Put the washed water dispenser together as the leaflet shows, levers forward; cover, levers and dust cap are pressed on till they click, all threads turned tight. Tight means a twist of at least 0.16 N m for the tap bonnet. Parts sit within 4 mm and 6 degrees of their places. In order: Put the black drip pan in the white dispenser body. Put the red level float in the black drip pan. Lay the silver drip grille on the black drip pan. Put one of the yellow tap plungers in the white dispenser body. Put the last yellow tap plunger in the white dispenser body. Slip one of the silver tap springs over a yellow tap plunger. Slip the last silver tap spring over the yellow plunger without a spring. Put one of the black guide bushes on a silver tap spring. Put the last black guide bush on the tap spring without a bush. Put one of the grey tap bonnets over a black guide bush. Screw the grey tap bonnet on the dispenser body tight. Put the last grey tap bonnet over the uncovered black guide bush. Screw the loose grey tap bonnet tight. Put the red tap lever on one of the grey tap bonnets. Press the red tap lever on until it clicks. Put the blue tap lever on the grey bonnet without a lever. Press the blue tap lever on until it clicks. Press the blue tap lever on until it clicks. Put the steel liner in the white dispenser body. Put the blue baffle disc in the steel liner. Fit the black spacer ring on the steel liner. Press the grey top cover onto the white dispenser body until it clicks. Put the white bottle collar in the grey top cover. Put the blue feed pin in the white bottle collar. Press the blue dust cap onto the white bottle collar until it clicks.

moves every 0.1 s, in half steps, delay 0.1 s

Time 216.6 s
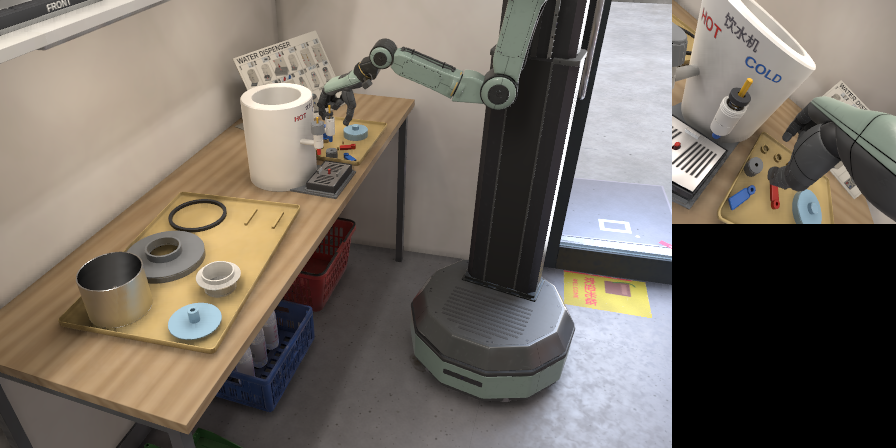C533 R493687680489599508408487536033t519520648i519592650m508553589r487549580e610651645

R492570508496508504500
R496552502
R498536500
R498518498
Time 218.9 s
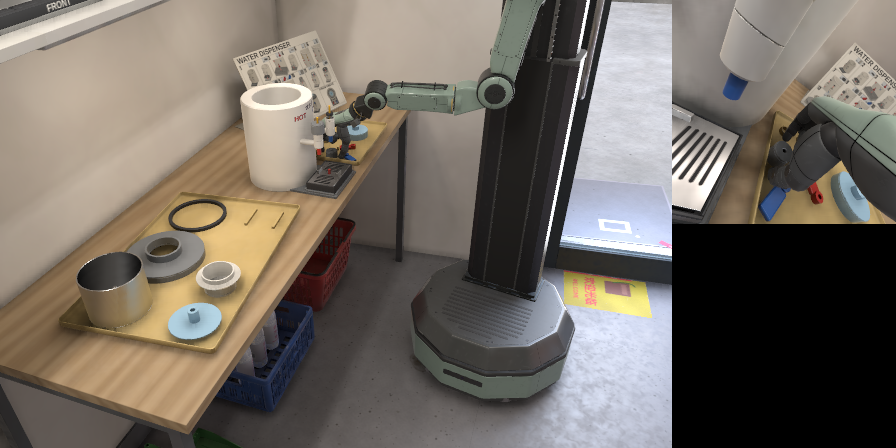C533 R489714681488599507414486550033t519520648i519592650m508553589r487549580e607651645

hold
Rt500503500i500497500
Rt500505500i500496500
Ri500496500
Rt500504500i500496500
Rt500503500i500496500
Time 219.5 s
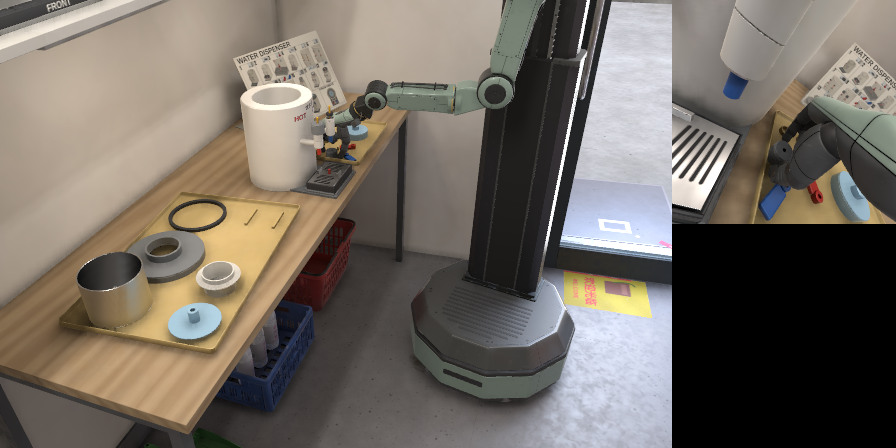C533 R489714681488599507414486550027t519524648i520589650m508553589r487549580e607651645

Rt500503500i500496500
Rt500503500i500496500
Rt500503500i500496500
Rt500504500i500496500
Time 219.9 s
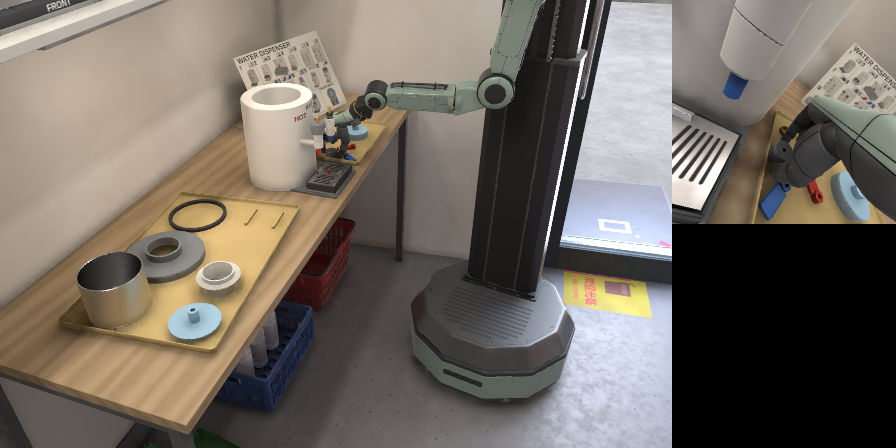C533 R489714681488599507414486550022t520527648i520585650m508553589r487549580e607651645

Rt500499500i500501500
Rt500504499i500496499m500500499r500500499
Rt500510498i501490498m500500496r500500496
Rt501513497i502487497
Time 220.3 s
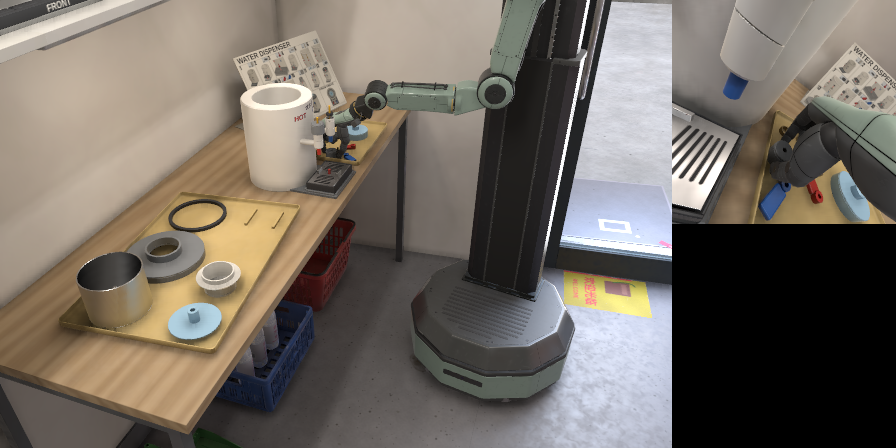C533 R489714681488599507414486550019t519529648i520582650m508553589r487549579e607651645

Rm500500496r500500496
R500492500t502513497i502488497m500500496r500500497
R500478500m500500496r500500497
R500466500m500500496r500501497
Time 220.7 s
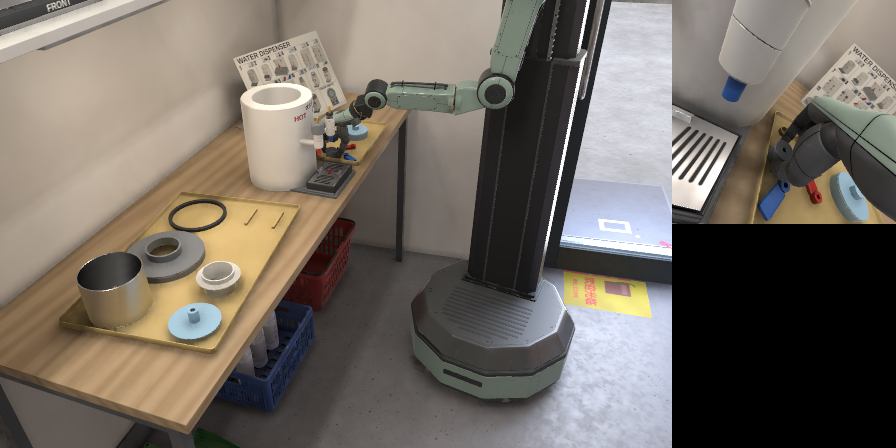C533 R489712681488599507414486550018t520530648i520581649m508553583r487549574e607651645

R500460500m500500496r500501497
R502446496
R508426492m500500497r500501497
R512408486
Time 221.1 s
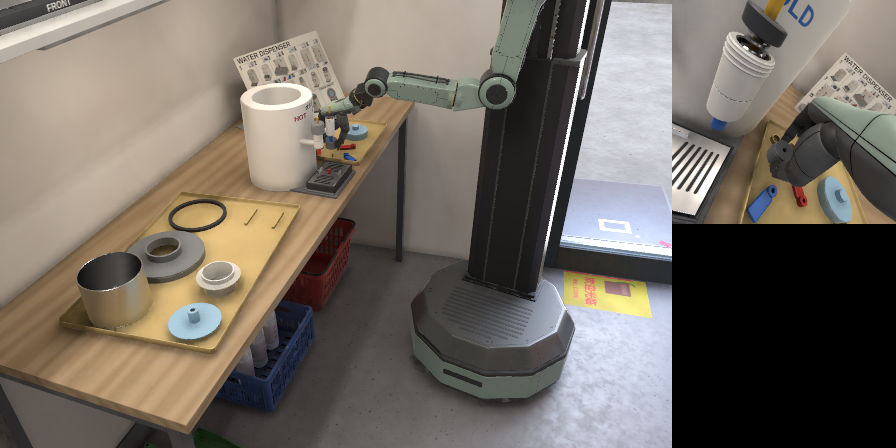C533 R490701681487599507414486550018t520530648i520581649m508553578r487550571e608651645

R513398478m500501498r500501498
R513392472
R513392470500498498500
R509394466
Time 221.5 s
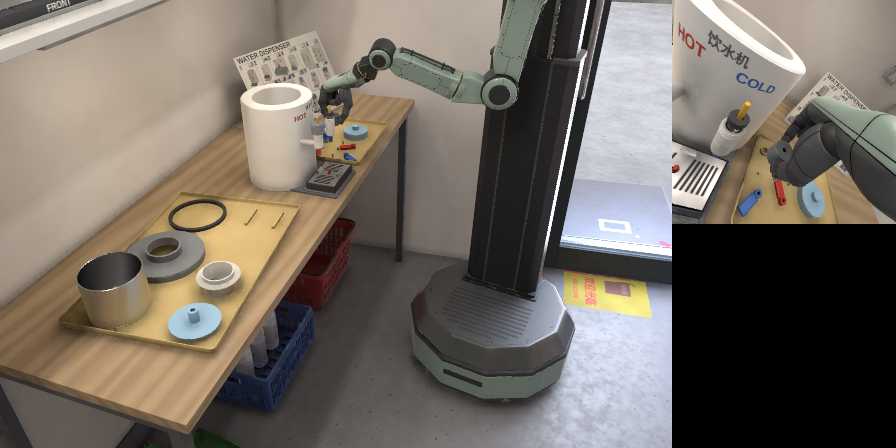C533 R493678676487599507414485550018t520530648i520581649m508554576r487551568e609651644

R507396462
R505408460
R503426462
R497448456
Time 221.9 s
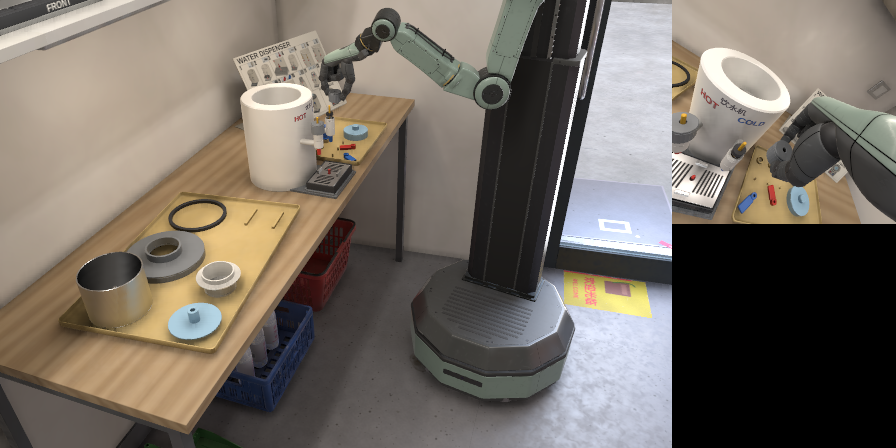C533 R494657668487599508414485549018t520530648i520581649m508554576r487551568e604650644

R488468444
R482486442
R481498451
R485508468
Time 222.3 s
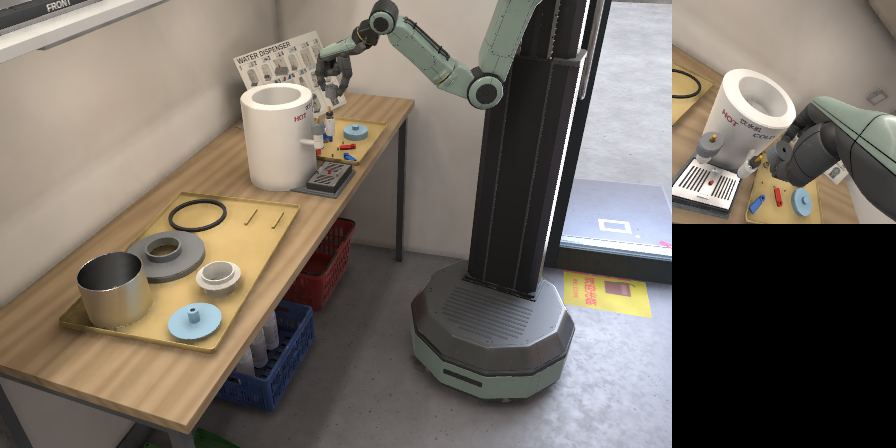C533 R492651656488599508414486549018t520530648i520581649m508554576r487551568e597649642

R494520488498498500500
R500520498
R500508500
hold
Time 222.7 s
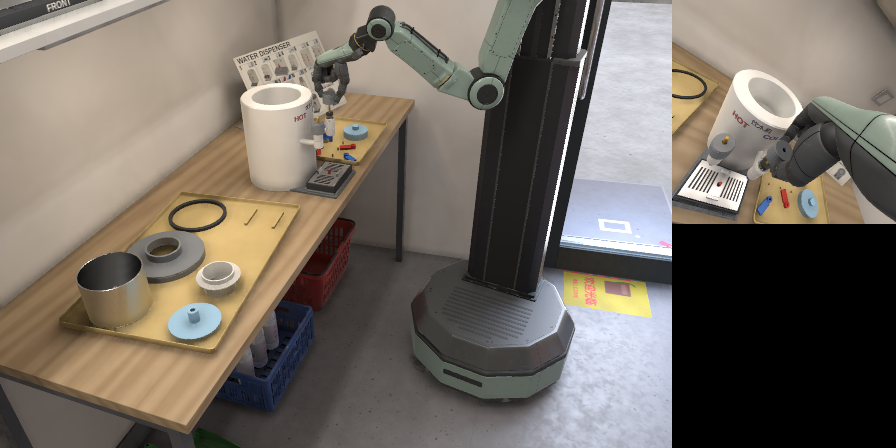C533 R490655653488599507414486549018t520530648i520581649m508554576r487551568e597649641

hold
R500500500
hold
hold
hold
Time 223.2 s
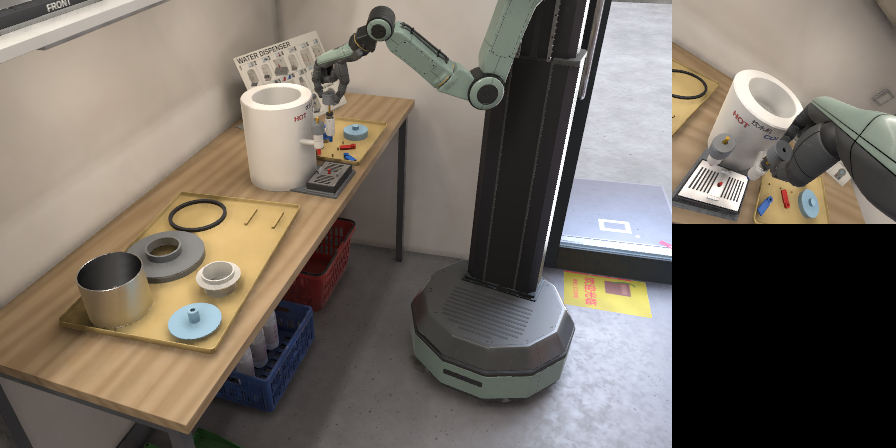C533 R490655653488599507414486549018t520530648i520581649m508554576r487551568e598649641

hold
R500502500504500498500
R498506500512500494500
R498510498512500494500
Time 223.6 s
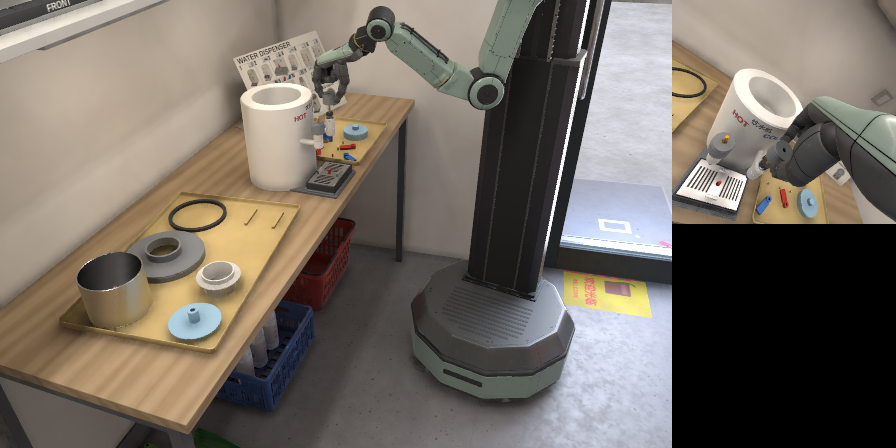C533 R490655653489599509413486548018t520530648i520581649m508554576r487551568e597649641

R498512498
R500512500
R502510500
R500510500
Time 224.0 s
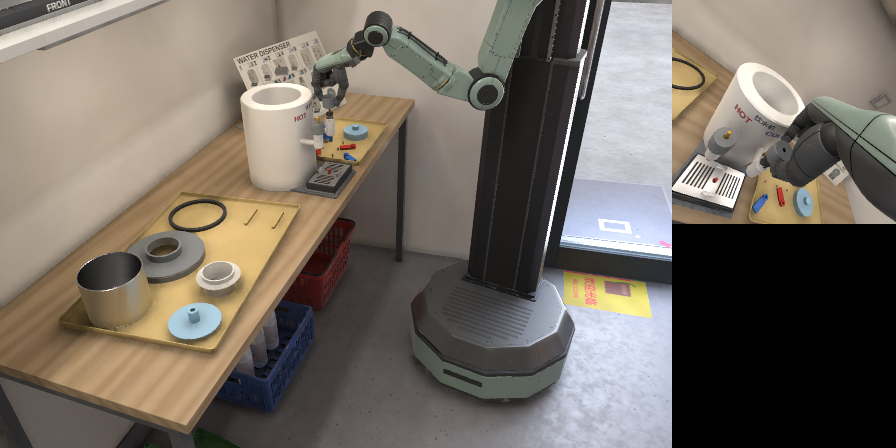C533 R490658653491599513413486548018t520530648i520581649m508554576r487551568e597649640

R500510500
R500510500
R500512500
R500512500
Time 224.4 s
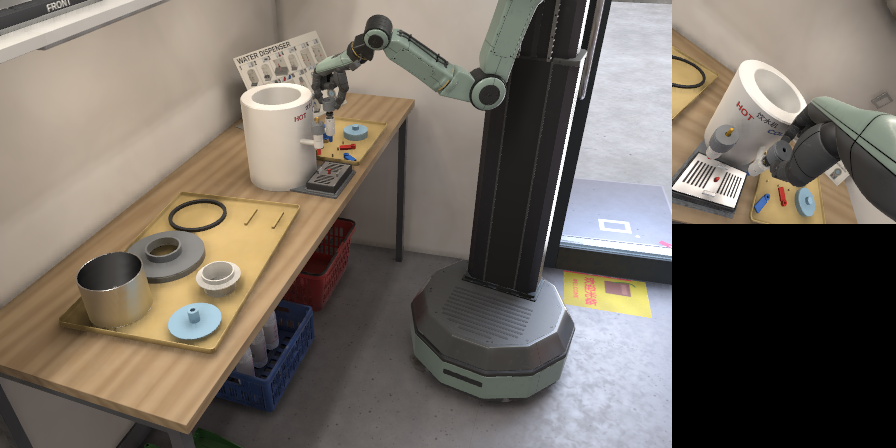C533 R490660653491599513413486548018t520530648i520581649m508554576r487551568e598649640

R502510500
R502510500
R500512500
R500512500
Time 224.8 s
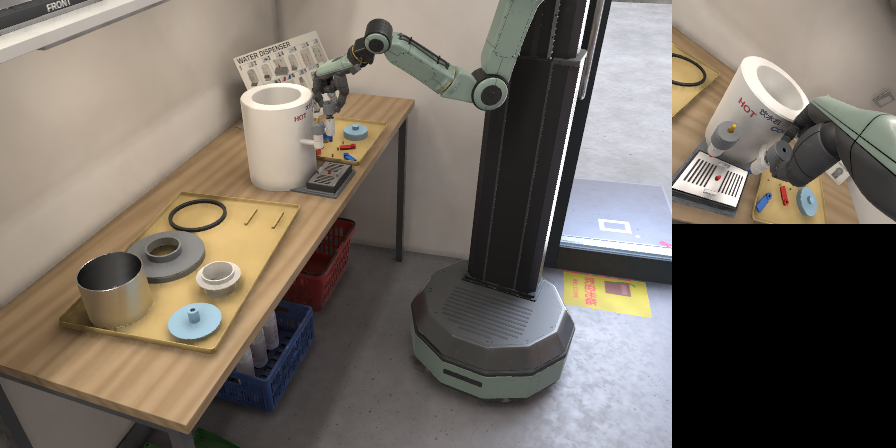C533 R490662653491599513413486548018t520530648i520581649m508554576r487551568e600649640

R500510500
R500510500
R500510500
R500510500
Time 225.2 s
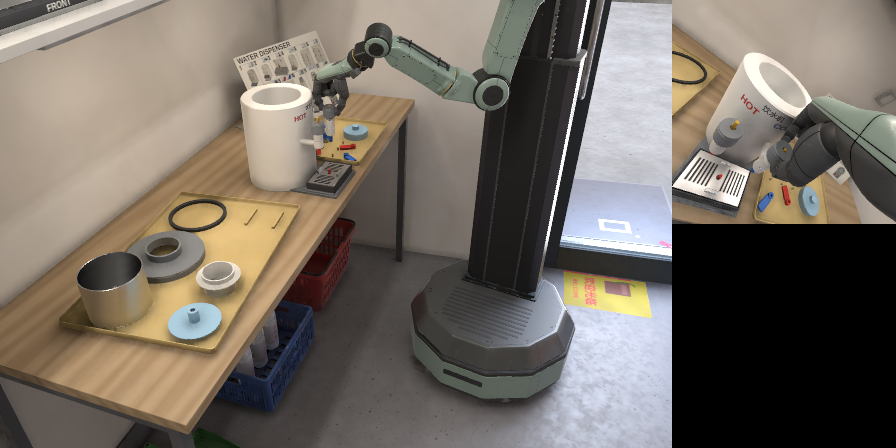C533 R490665653491599513413486548018t520530648i520581649m508554576r487551568e601650640

R500510500
R500508500
R500506500
hold
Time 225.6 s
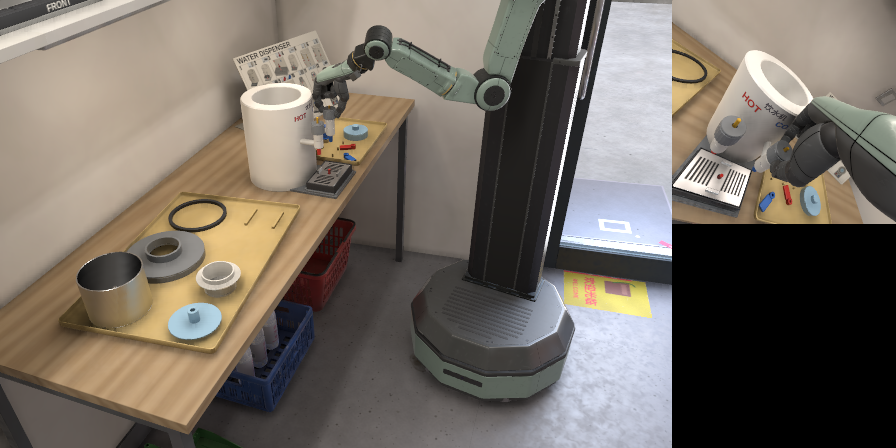C533 R490666653491599513413486548018t520531648i520581649m508554576r487551568e601650640

hold
R500504500500514500500
R500504500500530500500
R498506498502540498500
R498506500502546498500
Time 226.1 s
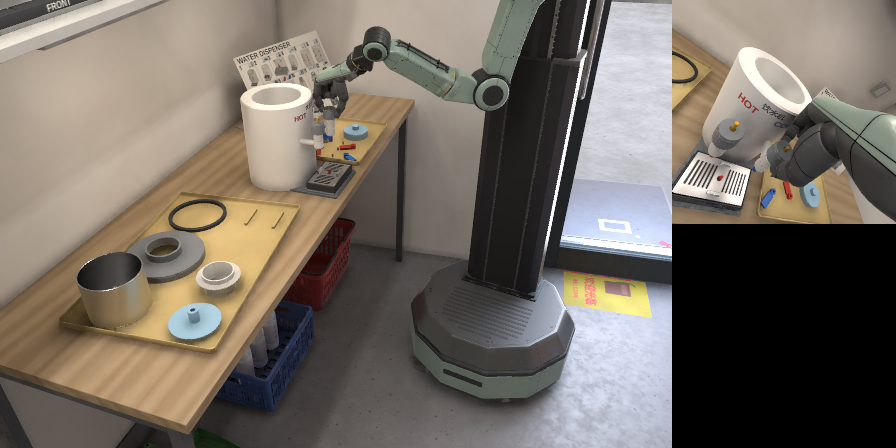C533 R490666653492599513419486557018t520531648i521581649m508554576r487551568e600649640

R498506500500550500500
R500506500500554500500
R500506500500552498500
R498506500500550498500
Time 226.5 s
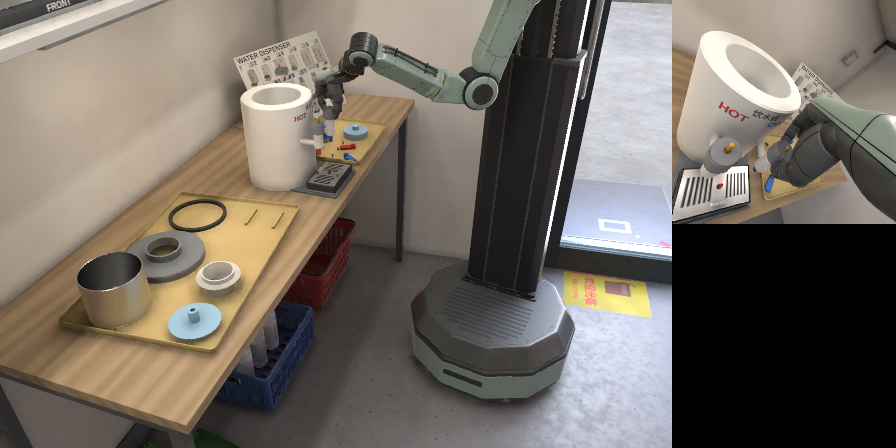C533 R490666653497599515446486583018t519531648i521581649m508554576r487551568e590647636

R500506500502544498500
R500506500502534498500t504513498r500501499
R500506502500520498500
hold
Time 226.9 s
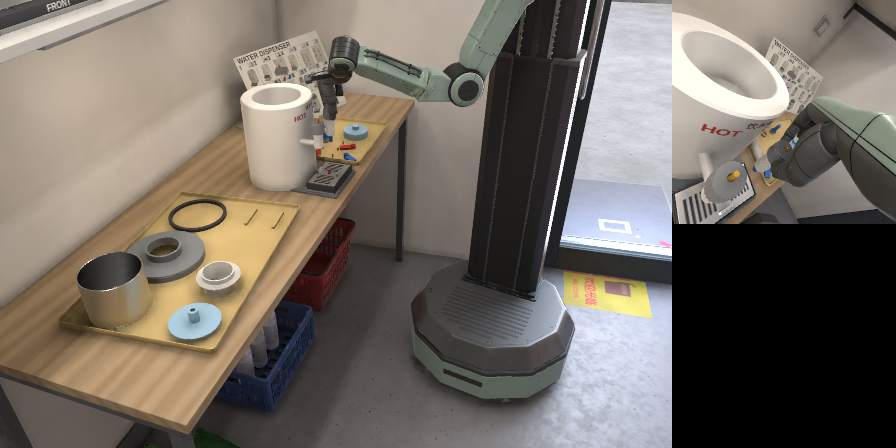C533 R490667653502599516472486595018t519531648i521581649m508554576r487551568e580642633

hold
Rt501507499i501493499m500500501r500500501
R500506500t499499500i500501500m500500502r500499502
Rt499495500i500505500m500500503r500499503
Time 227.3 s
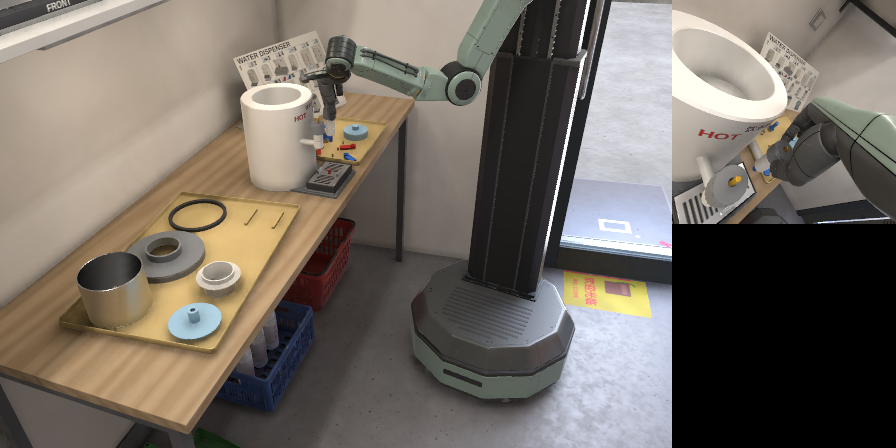C533 R490666653504599515478486596018t520531648i521581649m508554576r487552567e578642633

Rt494496500i505503500m500500503
Rt487501500i513499500m500500503r500500502
Rt482507500i518493500r500500502
Rt483510500i516490500m500500502
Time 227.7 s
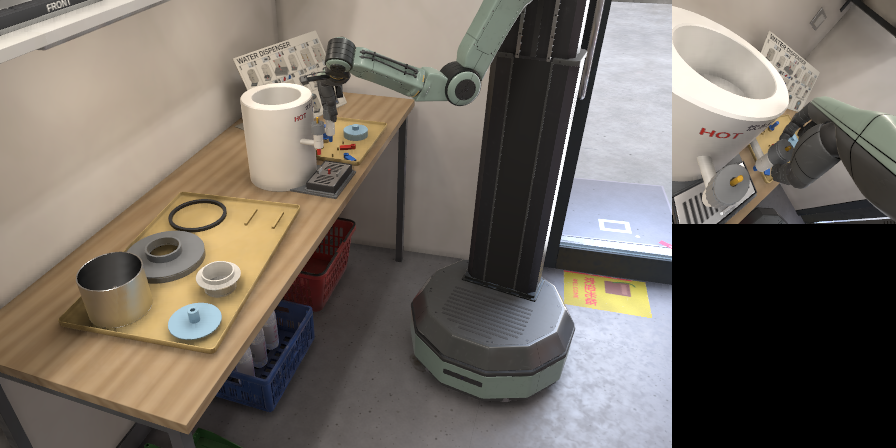C533 R490667653504599515478486596023t513527649i527585650m508554580r487551570e579642633

Rt492510500i508491500r500500502
Rt502510500i499491499m500500502
Rt508510499i494491498
Rt509506500i494493498
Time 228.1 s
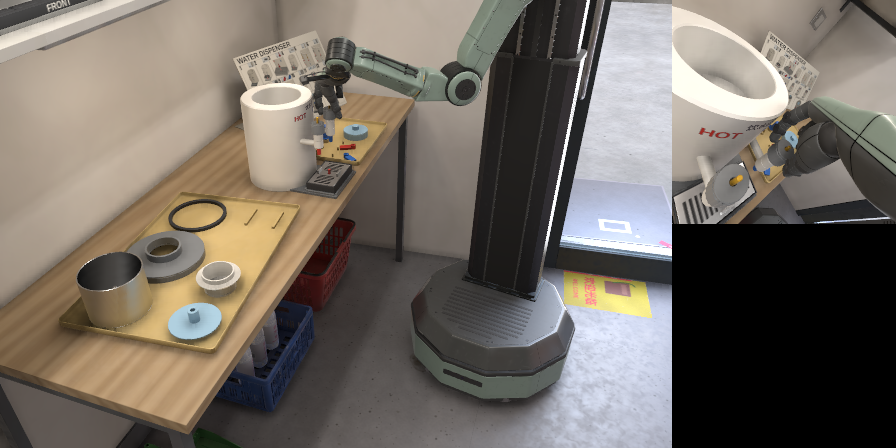C533 R490667653504599515478486596006t498539649i541573650m508554582r487551573e579642633

Ri495494498r500499501
Rt509504500i495495498m500500501
Rt510504499i493496498
Rt512503499i492496498
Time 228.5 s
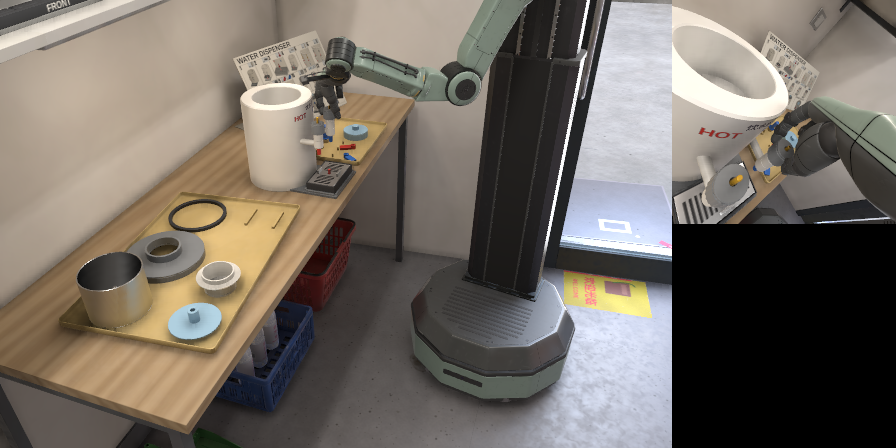C533 R490667653504599515478486596006t502538649i538574650m508554583r487550574e579642633

Rt513503498i491496497
Rt514505498i491495497
Rt513506498i491494497
R500498500t511507499i493492498
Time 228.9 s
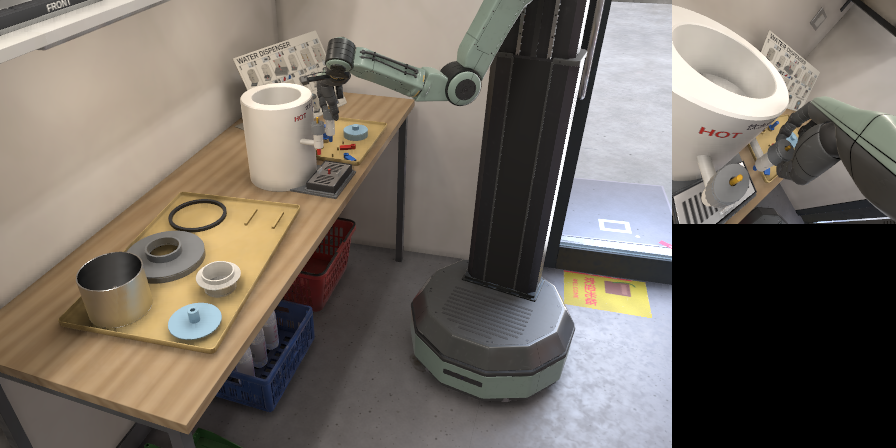C533 R490668653504599515477486596015t510533648i529580650m508554584r487550574e579642633

Rt506499500i495500500
Rt504497500i498502500
Rt503496500i500504500
Rt499497500i503503500
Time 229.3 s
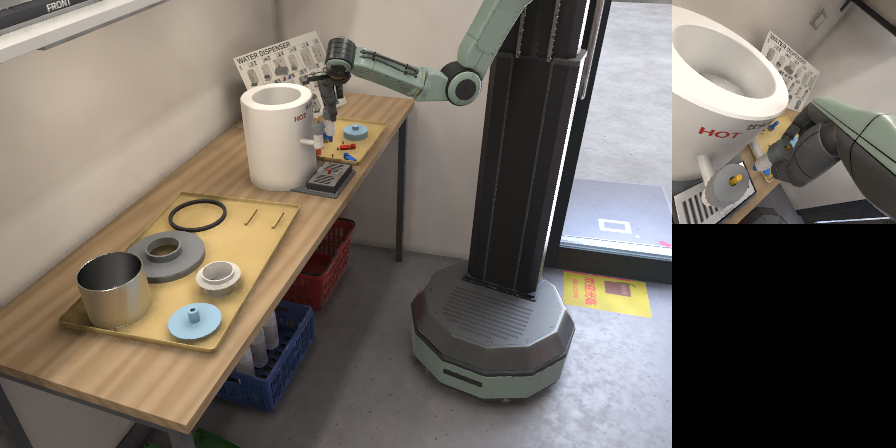C533 R490667653504599515477486596020t518529648i521583650m508554584r487550574e579642633

Rt491500500i510500500
Rt483505500i516495500
Rt481510500i517491500
Rt488511500i511490499
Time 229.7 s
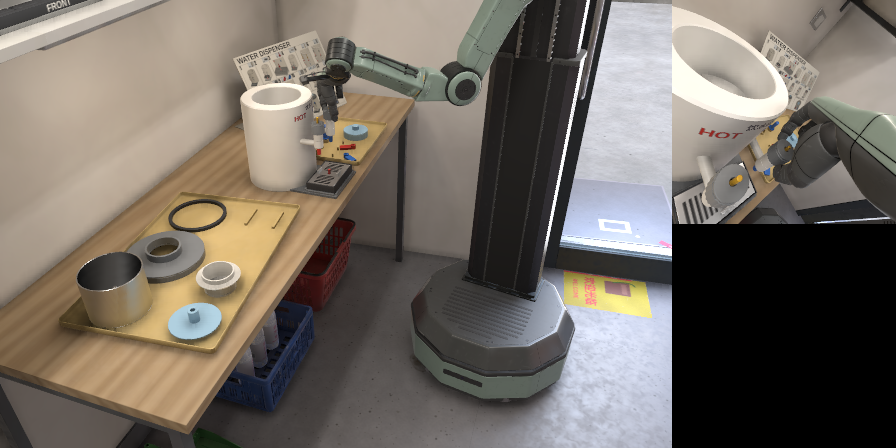C533 R490667653504599515478486596022t509528649i532584650m508554584r487550574e579642633

Rt498510500i502491499
Rt506510499i496491498
Rt508509499i494491498
Rt508505500i495494498r500500501
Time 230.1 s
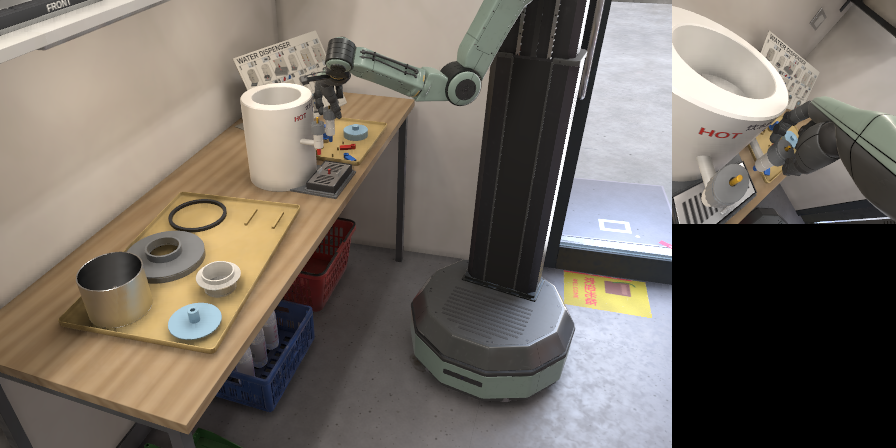C533 R490667653504599515478486596004t499540649i541573649m508554584r487550574e579642633

Rt508504500i494495498
Rt510503500i493495498
Rt511503499i492496498
Rt512503499i491496498
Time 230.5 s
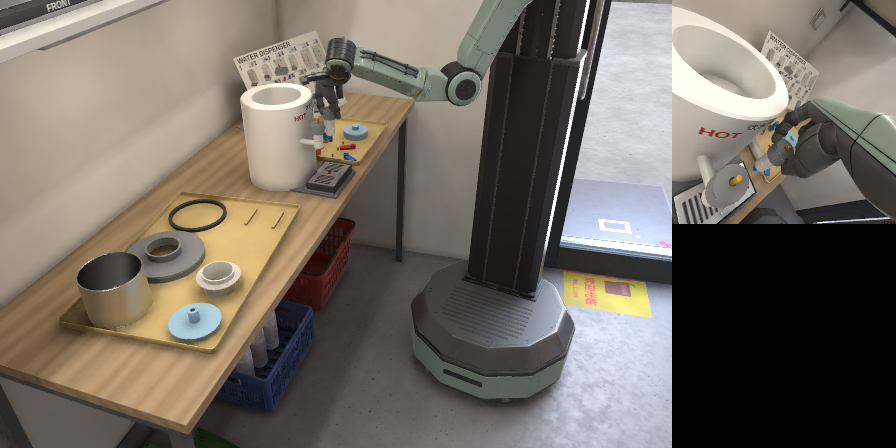C533 R490667653504599515477486596008t502538648i537575650m508554584r487550575e579642633

Rt513504499i491495498
Rt513505498i491494497
Rt513507498i493492497
Rt511508498i495491497
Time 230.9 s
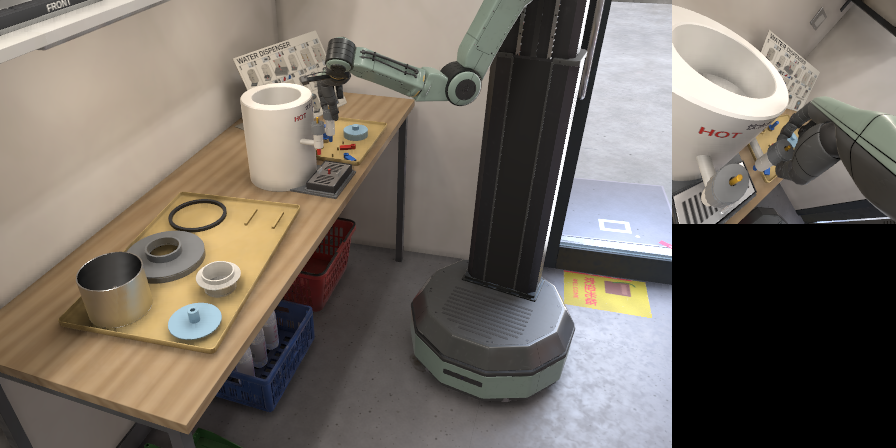C533 R490668653504599515477486596016t512532648i526581650m508554584r487550575e579642633

Rt505498500i497501500
Rt503496500i499504500
Rt501496500i501504500
Rt494498500i507502500
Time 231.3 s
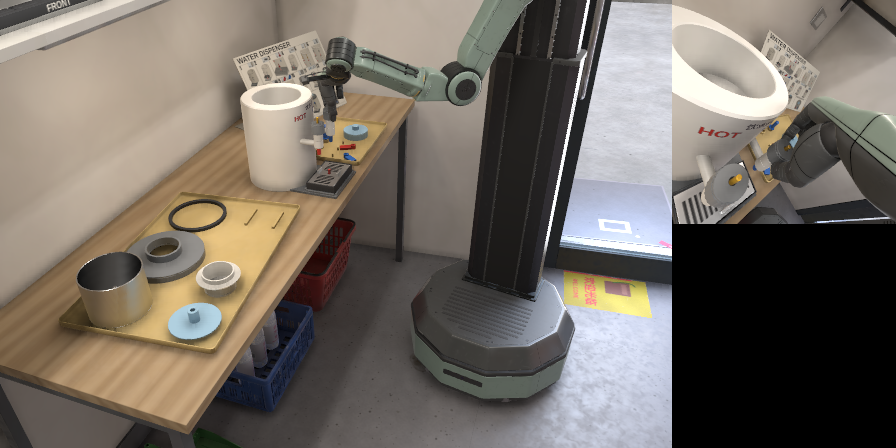C533 R490667653504599515477486596020t518529648i521583650m508554584r487550575e579642633

Rt485503500i514497500
Rt481508500i518492500
Rt484510500i514490500
Rt494510500i505491499
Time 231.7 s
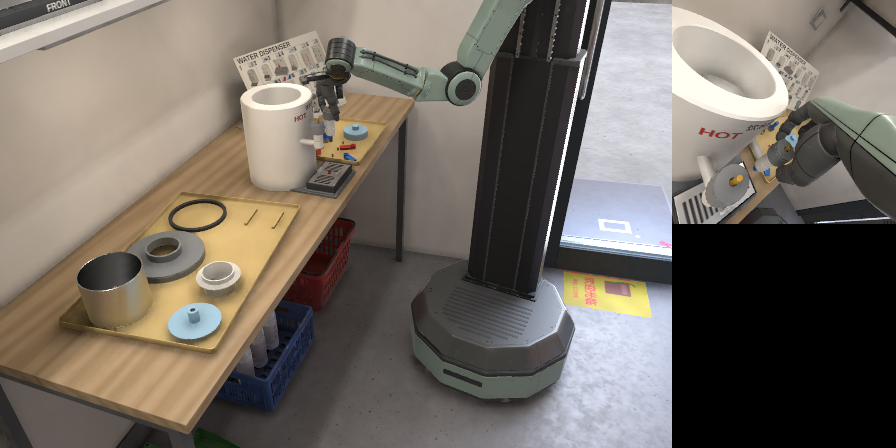C533 R490667653504599515478486596019t504530649i536582650m508554584r487550575e579642633

Rt504510500i498491499
Rt508510499i494491498
Rt509506500
Ri495494498
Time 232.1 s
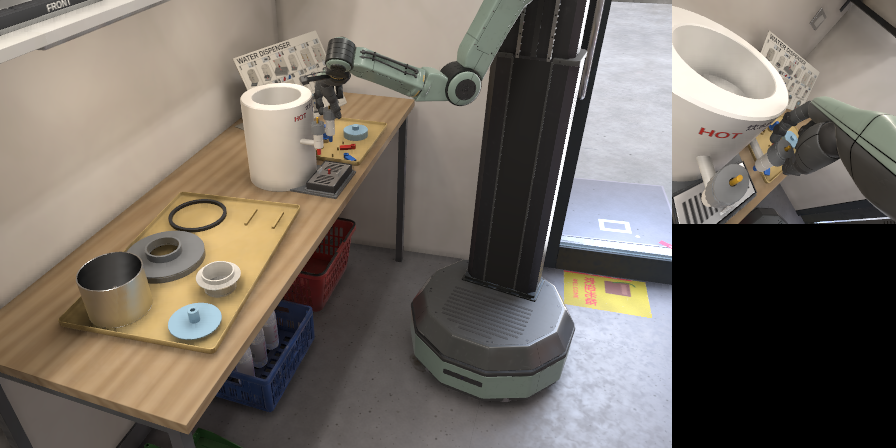C533 R490667653504599515478486596004t499540648i540573649m508554584r487550575e579642633

R500500500t509504500i494495498
Rt511503500i493496498
Rt512503499i491496498
Rt514503498i491495497
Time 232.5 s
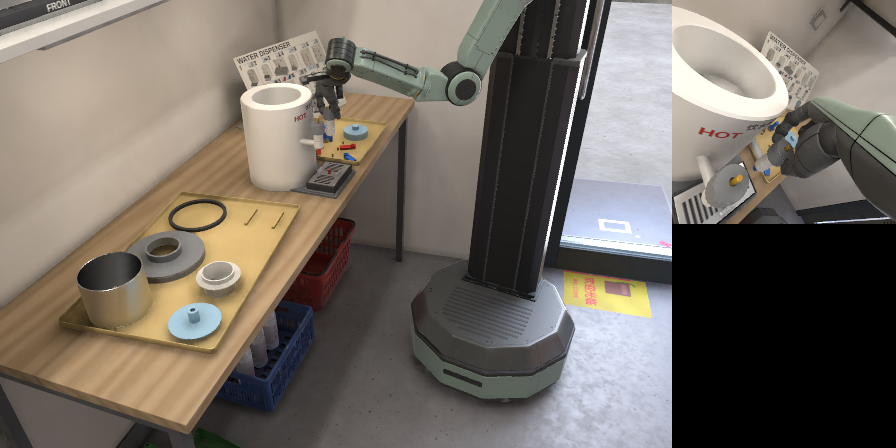C533 R490667653504599515477486596007t502538649i537575650m508554584r487550575e579642633

Rt514505498i491494497
Rt513506498i492493497
Rt511508499i493492498
Rt506499500i495500500
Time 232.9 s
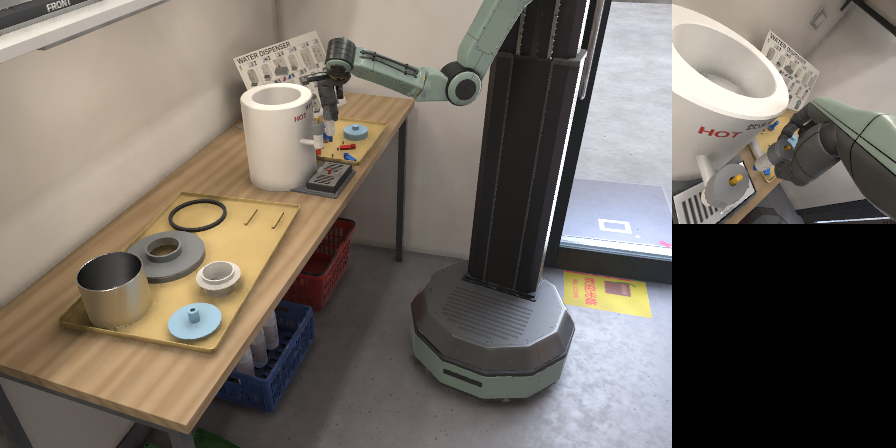C533 R490668653504599515477486596017t513531648i525581650m508554584r487550575e579642633

Rt504497500i498503500
Rt502496500i500504500
Rt497497500i504503500
Rt489501500i512499500
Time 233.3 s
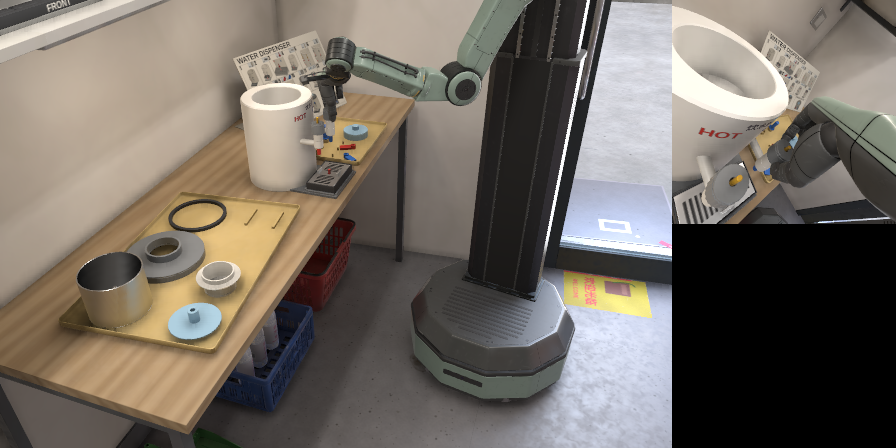C533 R490667653504599515478486596022t519528648i520584650m508554584r487550575e579642633

Rt482506500i517494500
Rt483510500i517490500
Rt490510500i509491499
Rt500510500i501491499
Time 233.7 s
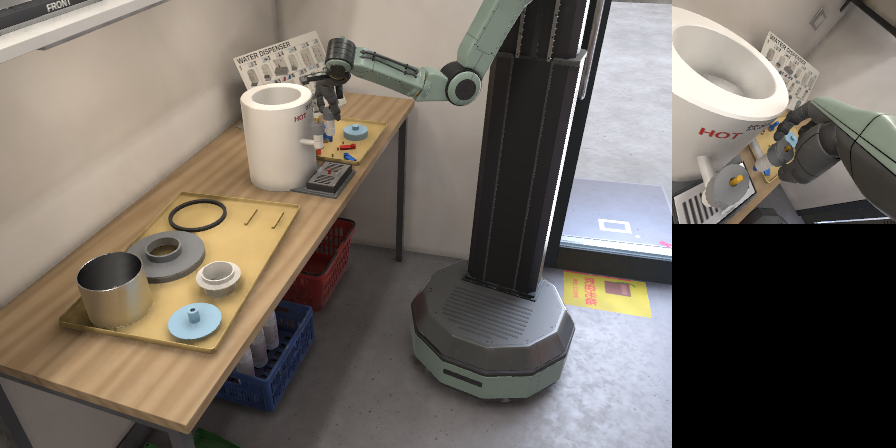C533 R490667653504599515478486596016t501532649i539580650m508554584r487550575e579642633

Rt507510499i495491498
Rt508509499i494491498
Rt508505500i494494498
R500500500t509504500i494495498
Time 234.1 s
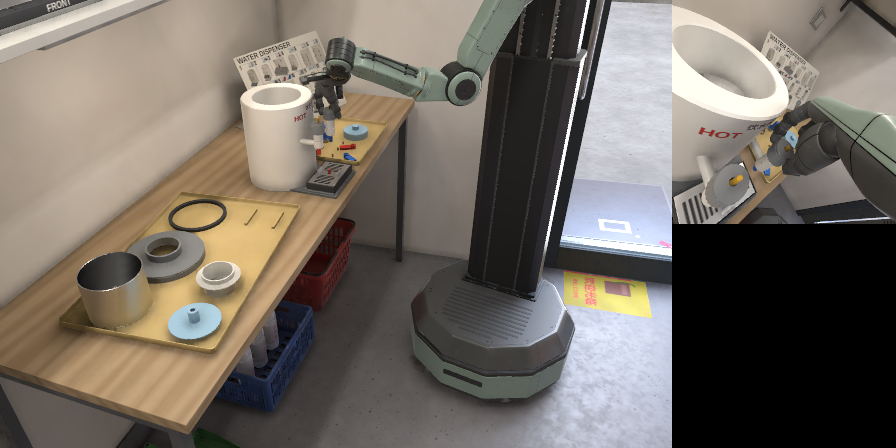C533 R490668653504599515478486596004t500540648i540573649m508554584r487550575e579642633

Rt510503500i493496498
Rt512503499i492496498
Rt513504499i491495498
Rt514505498i491494497
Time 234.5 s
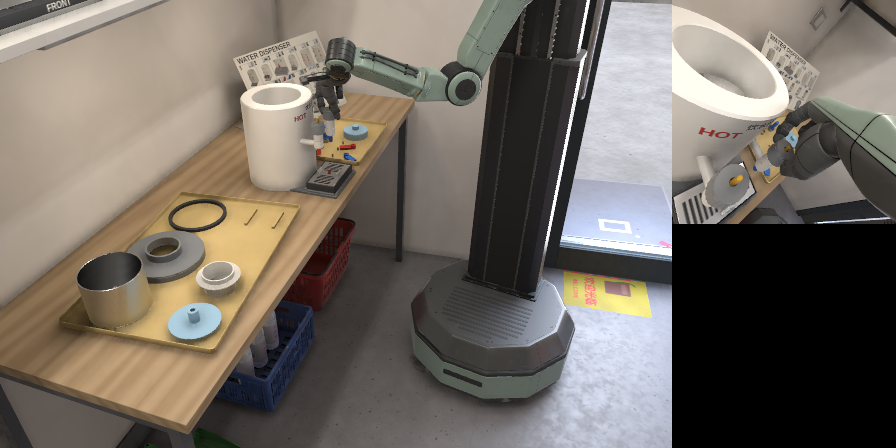C533 R490668653504599515477486596010t503536648i536576650m508554584r487550575e579642633

Rt514506498i492493497
Rt512507498i493492497
Rt510508499
Rt504498500i497502500
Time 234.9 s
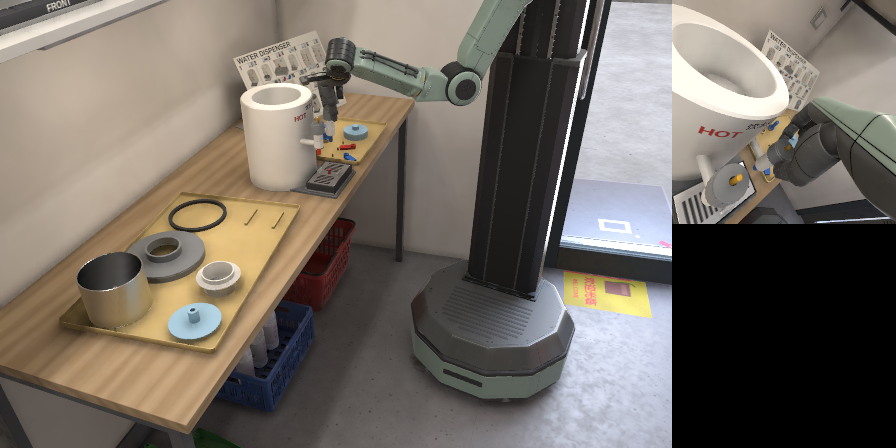C533 R490668653504599515477486596017t514531648i524581650m508554584r487550575e579642633

Rt503496500i500504500
Rt500496500i502504500
Rt492499500i508501500
Rt484504500i515496500
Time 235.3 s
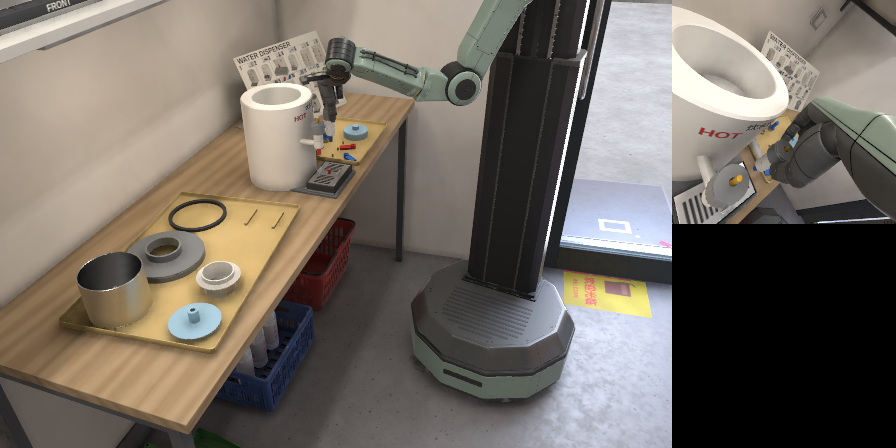C533 R490667653504599515478486596023t519527648i521585650m508554584r487550575e579642633

Rt481509500i518491500
Rt487511500i513490500
Rt496510500i504491499
Rt504510499i496491498
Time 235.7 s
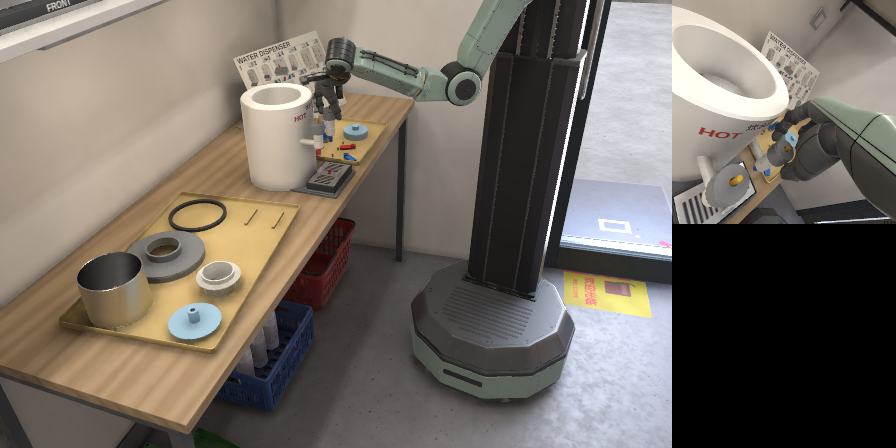C533 R490667653504599515478486596012t498534649i541577650m508554584r487550575e579642633

Rt508510499i494491498
Rt509506500i495494499
Rt509504500i495494498
Rt510504500i494495498
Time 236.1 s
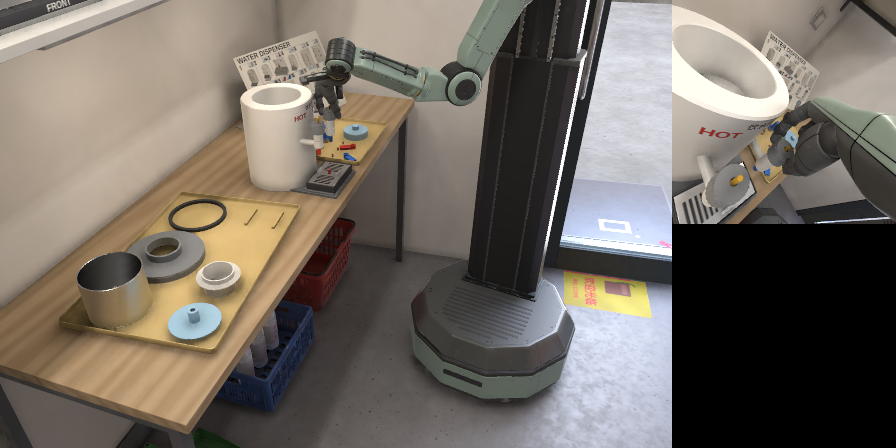C533 R490668653504599515478486596004t499540648i540573649m508554584r487550575e579642633

Rt511503500i492496498
Rt513504499i491496498
Rt514504498i491495497
R500500500t514505498i491494497
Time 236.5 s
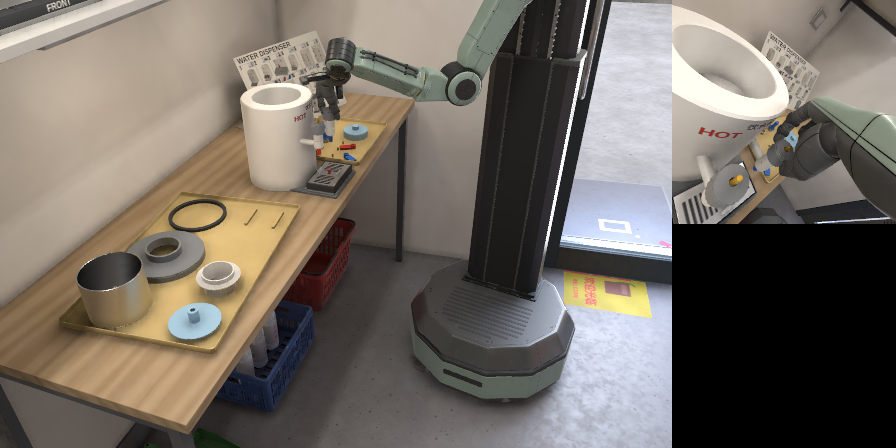C533 R490668653504599515477486596012t505535649i533578650m508554584r487550575e579642633

Rt513507498i492493497
Rt511508499i494492498
Rt505499500i496501500
Rt503496500i499503500
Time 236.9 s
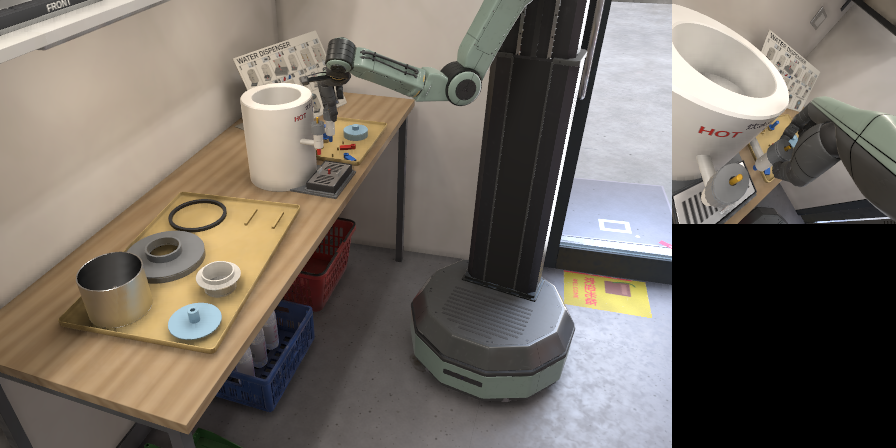C533 R490668653504599515477486596018t517531648i522582650m508554584r487550575e579642633

Rt501496500i500504500
Rt496498500i505502500
Rt488502500i513498500
Rt482507500i518493500
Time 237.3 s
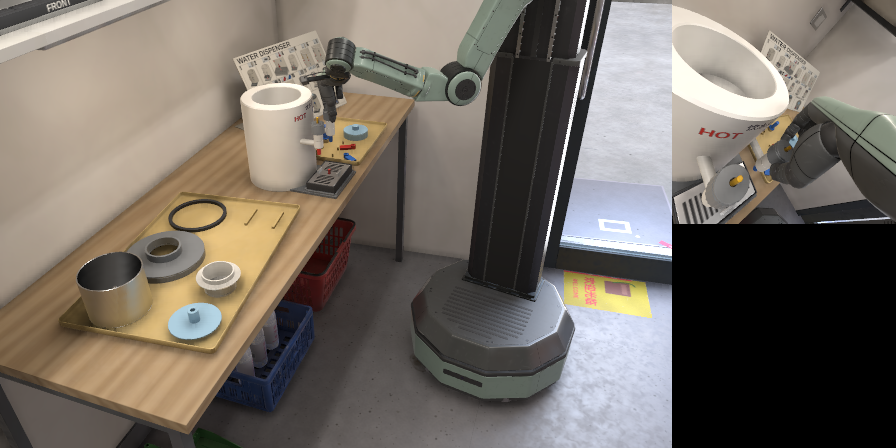C533 R490668654504599515478486596024t518527648i522585650m508554584r487550575e579642633

Rt483510500i516490500
Rt491510500i507491499
Rt502510499i499491498
Rt508511499i494491498
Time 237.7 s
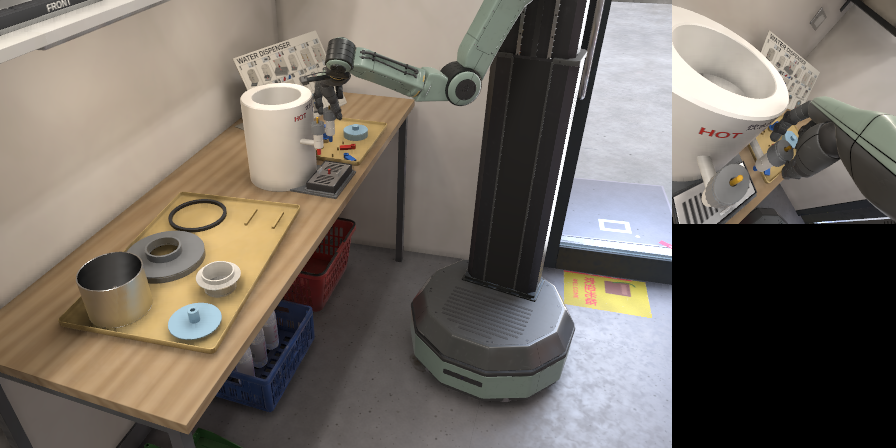C533 R490668653504599515478486596010t497535649i542575650m508554584r487550575e579642633

Rt509506500i494493499
R500500500
Rt509504500i494495498
Rt510504499i493496497
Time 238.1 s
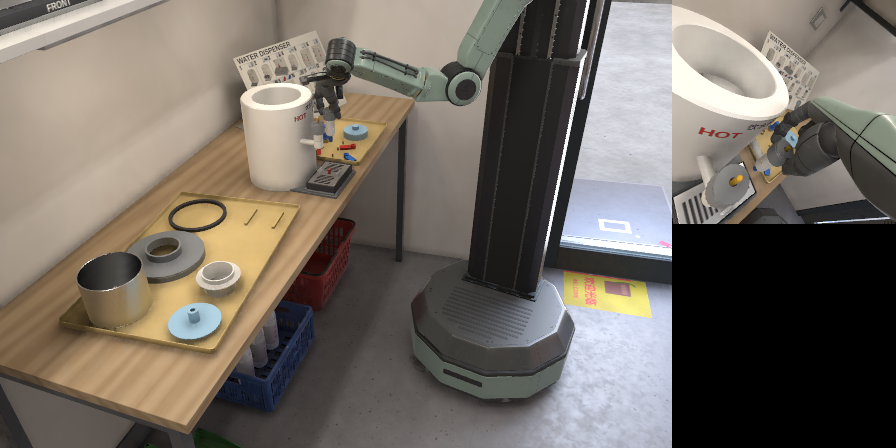C533 R490668654504599515478486596006t500539649i539573650m508554584r487550575e579642633

Rt512503499i492496497
Rt514504499i492496498
Rt514505499i491495498
Rt514506499i492493498
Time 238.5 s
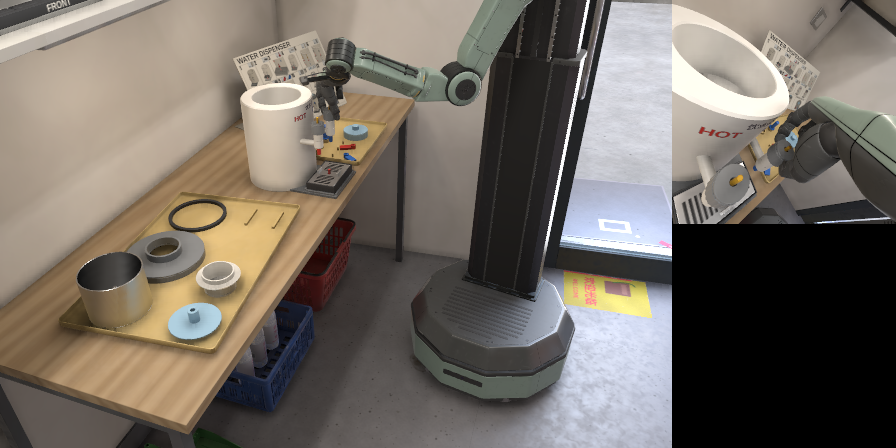C533 R490668654504599515477486596013t506534648i532579650m508554584r487550575e579642633

Rt512507498i493492498
Rt507499500i495500500
Rt505497500i498502500
Rt503496500i500504499
